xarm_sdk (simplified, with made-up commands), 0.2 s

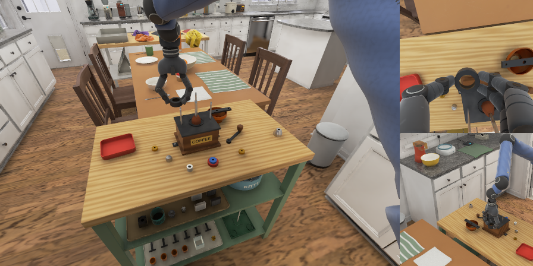R 861 69 154, -1 -1 -100, 10 -99 0, 47, tips 0 -35 176, 15 34 178, -15 34 178. Base. Head -3 38. Camera 144 -6 526, 79 -3 -62, -4 -100 0
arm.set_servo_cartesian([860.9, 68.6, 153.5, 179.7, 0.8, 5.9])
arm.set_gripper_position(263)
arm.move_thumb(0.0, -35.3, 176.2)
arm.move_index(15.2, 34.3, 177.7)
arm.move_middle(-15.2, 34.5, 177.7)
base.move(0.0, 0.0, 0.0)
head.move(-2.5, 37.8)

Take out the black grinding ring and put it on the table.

arm.set_servo_cartesian([868.7, 76.4, 99.0, 179.7, 0.3, 13.4])
arm.set_gripper_position(181)
arm.move_thumb(0.0, -20.8, 172.4)
arm.move_index(15.2, 22.6, 175.1)
arm.move_middle(-15.2, 21.9, 175.1)
base.move(0.0, 0.1, 0.0)
head.move(-2.4, 37.9)
